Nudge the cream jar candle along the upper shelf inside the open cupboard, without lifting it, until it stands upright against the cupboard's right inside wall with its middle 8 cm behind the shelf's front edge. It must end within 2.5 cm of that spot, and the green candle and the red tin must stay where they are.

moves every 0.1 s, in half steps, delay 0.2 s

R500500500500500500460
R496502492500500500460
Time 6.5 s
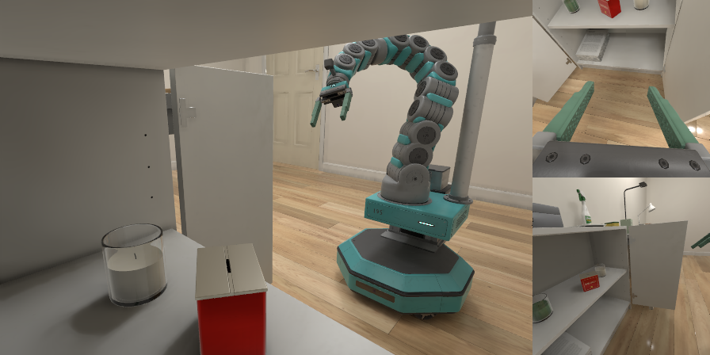C515 R542516461470563428420525555080e614455538

R491504484501498503460
R482508468502498507460
R470512448502496511460
R459516432503496516462
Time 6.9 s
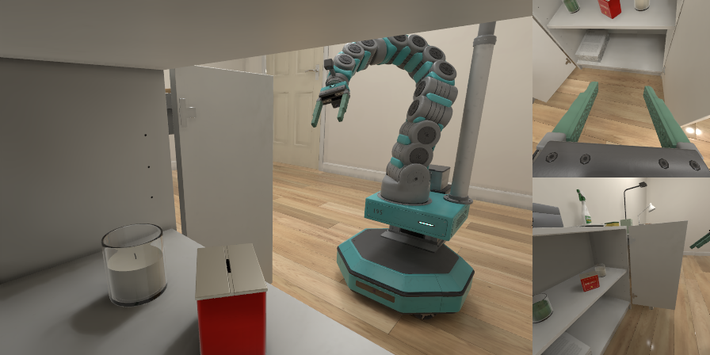C515 R540517457469563428419522554059e611455537

R451520418504496518500
R447520412505494521500
R446518410504494523500
R446520410506496524500
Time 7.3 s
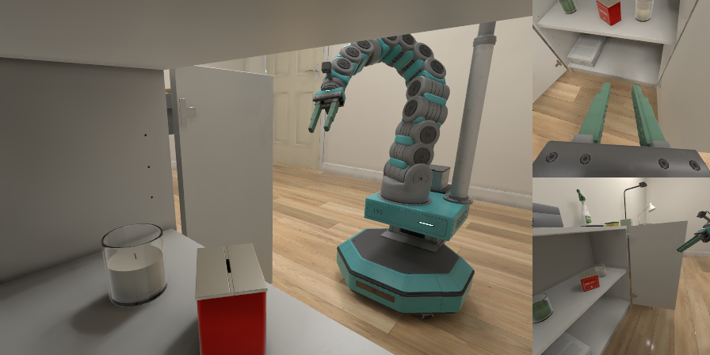C515 R530522439465561429414510551023e596455527

R448520410507496522500
R449520408505496521500
R448522410507496522500
R446518410506498524500
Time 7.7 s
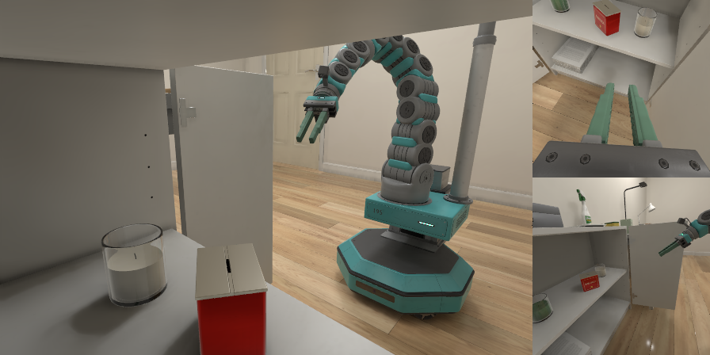C515 R519527419459559430412494547021e582456509

R448518410506498524500
R448518410507496522500
R447520412509496522500
R445516412508496524500
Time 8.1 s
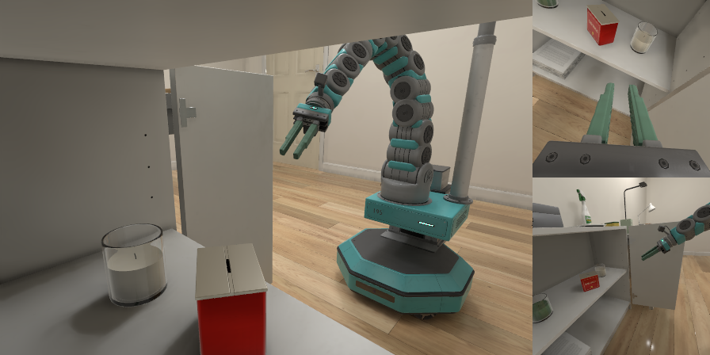C515 R508531398452556433413477543021e572458487

R449520413509496522500
R447516412509498521500
R447516412509498521500
R446516416509496522500
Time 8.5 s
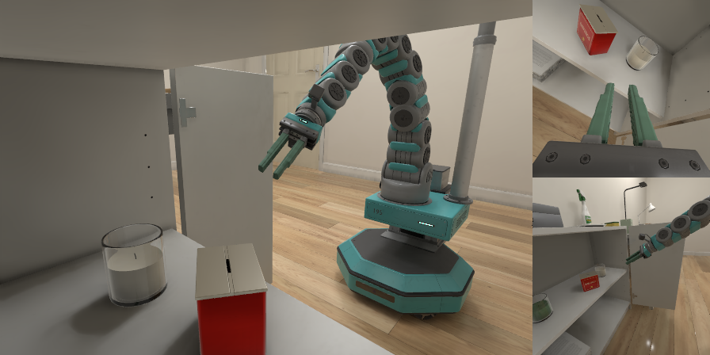C515 R496536378446554435416461538021e566464463

R444514420509496521500
R442512425509498521500
R442512432508498518500
R441508440508498518500
